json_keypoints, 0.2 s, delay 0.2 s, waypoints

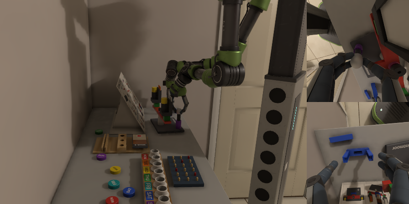R 570 -157 94, 0 0 -100, -67 75 0, 97, tips 0 -58 146, 12 56 147, -12 56 147. L 379 48 117, -5 -6 -100, 95 31 -6, 16, tips 0 17 143, 12 -17 145, -12 -17 146. Base. Camera -334 1276 578, 56 -78 -28, -81 -59 2
{"right": {"points": [570.2, -156.4, 214.1, 608.9, -200.0, 94.1, 531.2, -113.0, 94.1], "thumb": [0.0, -57.6, 145.6], "index": [11.5, 55.9, 146.6], "middle": [-11.5, 56.3, 146.6]}, "left": {"points": [384.8, 54.7, 236.9, 396.2, 53.4, 116.1, 361.9, 42.1, 118.4], "thumb": [0.0, 16.7, 143.4], "index": [11.5, -16.6, 145.3], "middle": [-11.5, -16.7, 145.6]}, "base": [0.0, 0.0, 0.000]}

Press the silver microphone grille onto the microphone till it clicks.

{"right": {"points": [570.5, -156.2, 213.9, 609.6, -199.6, 94.0, 532.1, -112.8, 93.7], "thumb": [0.0, -57.9, 145.6], "index": [11.5, 56.2, 146.5], "middle": [-11.5, 56.5, 147.0]}, "left": {"points": [384.1, 53.7, 228.2, 388.8, 52.0, 107.8, 368.8, 45.4, 109.0], "thumb": [0.0, -15.1, 125.8], "index": [11.5, 13.0, 130.3], "middle": [-11.5, 12.4, 130.7]}}
